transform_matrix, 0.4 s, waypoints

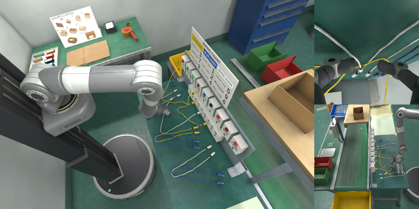R 516 25 781, 49 37 -79, -35 91 21, 35, tips 0 -30 158, 30 124 157, 0 28 160, -30 125 157. Base. Camera 286 -576 1781, 17 53 -83, 87 -48 -13
matrix: -0.798 -0.354 0.487 0.516 -0.180 0.912 0.369 0.025 -0.575 0.207 -0.792 0.781; gripper: 0.035; thumb: 0.000 -0.030 0.158; index: 0.030 0.124 0.157; middle: 0.000 0.028 0.160; ring: -0.030 0.125 0.157
base: 0.000 0.000 0.000

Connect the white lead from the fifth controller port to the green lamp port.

matrix: -0.800 -0.353 0.486 0.514 -0.179 0.912 0.369 0.024 -0.573 0.208 -0.793 0.763; index: 0.030 0.125 0.157
